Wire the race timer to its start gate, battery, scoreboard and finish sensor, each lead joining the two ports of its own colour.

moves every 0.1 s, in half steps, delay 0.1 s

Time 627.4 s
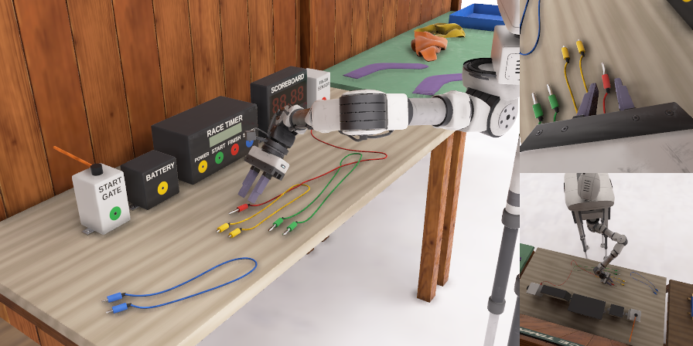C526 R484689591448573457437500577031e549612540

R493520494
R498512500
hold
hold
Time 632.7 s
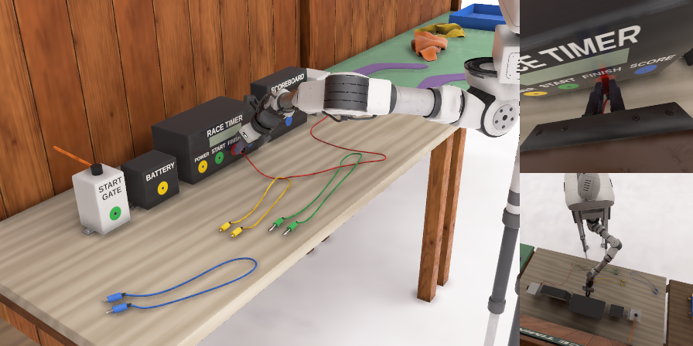C526 R478684660448575541562500579012e542607559

R497498504
R500498500
R502498500
hold
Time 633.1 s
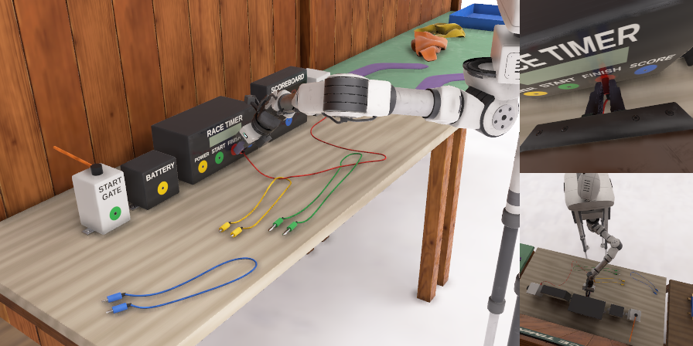C526 R478684660447574542562500579012e543608558

hold
R500498502502500500518
R499500504
hold
hold
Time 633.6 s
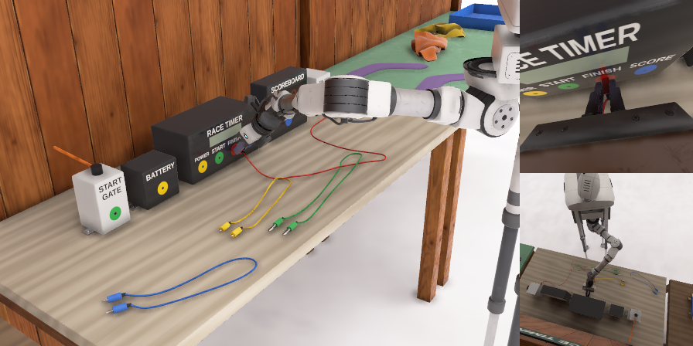C526 R478684660447574542562500579012e543608558

hold
hold
hold
hold
R508488491500494500500
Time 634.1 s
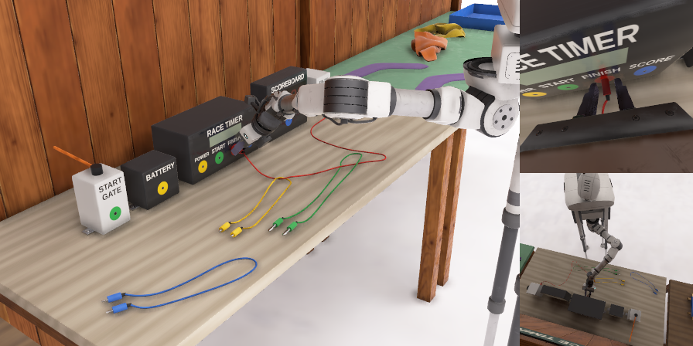C526 R478684660447573542562500579030e543608558

R519474477500484500500
R527462448500468500500e518464473
R529462420500454500500e524460464
R516472391500442500500e525468458
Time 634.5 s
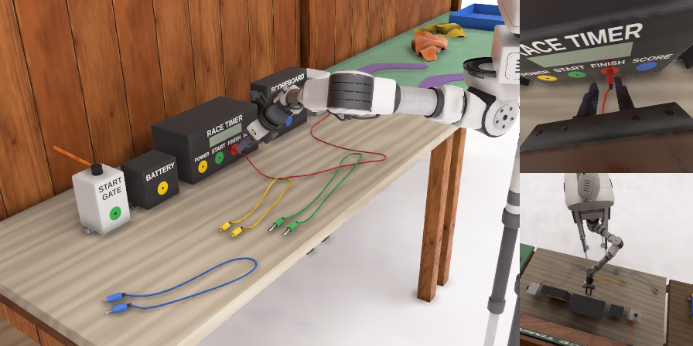C526 R482677651439573531545500589030e546602553

R503490368500432500500e523480458
R493502356500428500500e520488463
R492508351498428500500e517494469
R492508351498428498500e516494471
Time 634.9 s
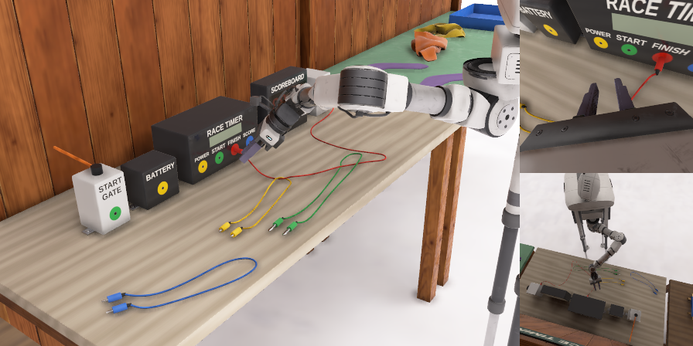C526 R482676623432573500499499600030e550600544

R492508351500428498500e514500474
R492508353500428500500e514500474
R493508356498428500500
R494508370498436500500
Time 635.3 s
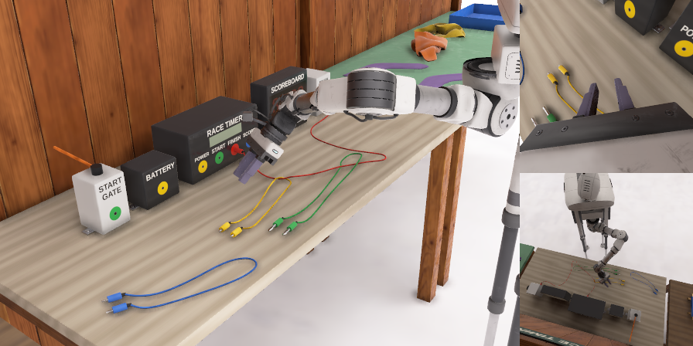C526 R480678593440573467451499587030e553599539

R496506391500446500500
R496504420500460500500
R497502446500474500500
R499502473498486500500
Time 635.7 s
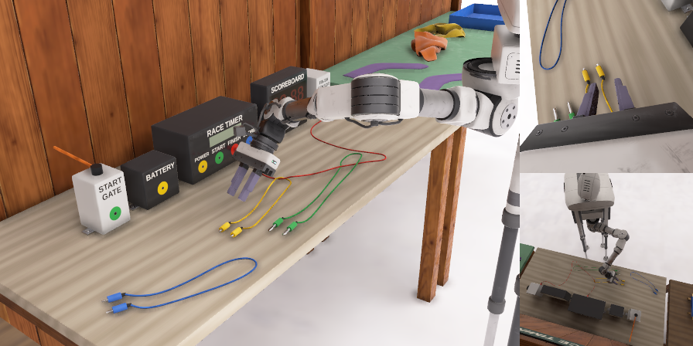C526 R480679577452573452428499570030e554601536

hold
hold
hold
hold
R492514490500494500500
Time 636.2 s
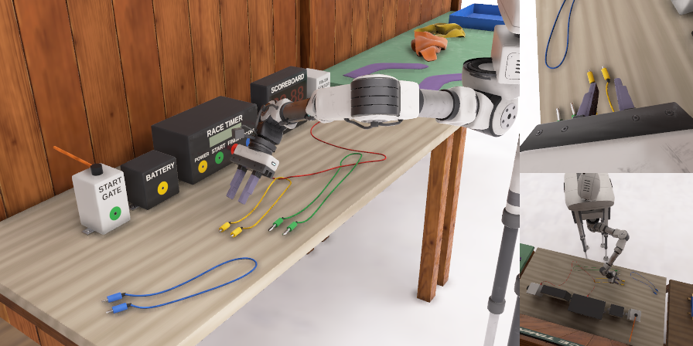C526 R480679575454573449426500567030e554601536

R482528480500486500500
R474542470502480500500
R472546468502480500500
R477544471500484500500
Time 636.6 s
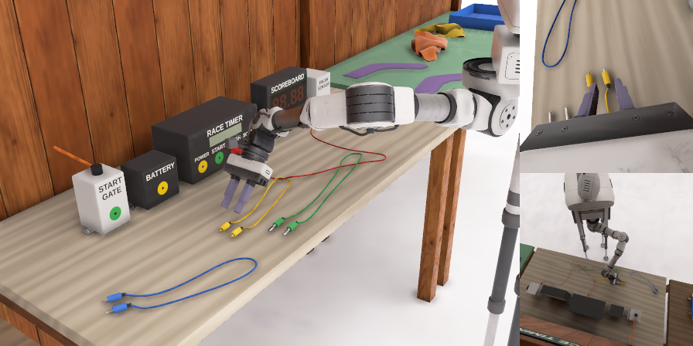C526 R475686569461573445418500558030e551608538

R482536478500490500500
R491528486
R495522493500500500500
R500512500
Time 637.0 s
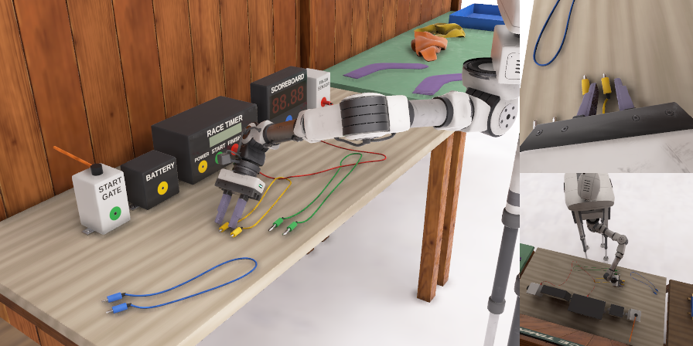C526 R473692566463573443416500554031e549612539

hold
hold
R500504500500500500470
hold
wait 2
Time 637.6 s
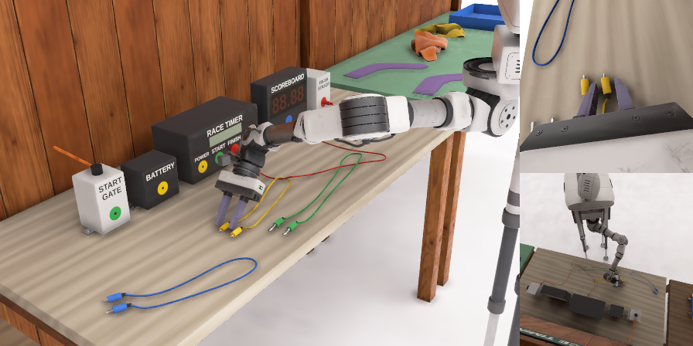C526 R473692566463573442416500554025e549612539

hold
hold
hold
hold
R498484502502510500500
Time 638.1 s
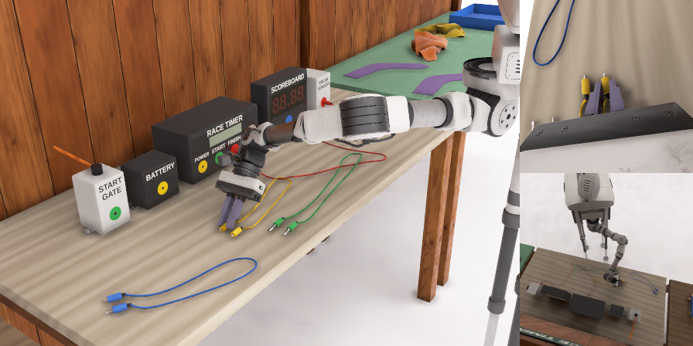C526 R473692566463573442416500554013e549612539

R495466505502522500500
R485446511500538500500
R475444521500554500500
R458460534500570500500e533460468
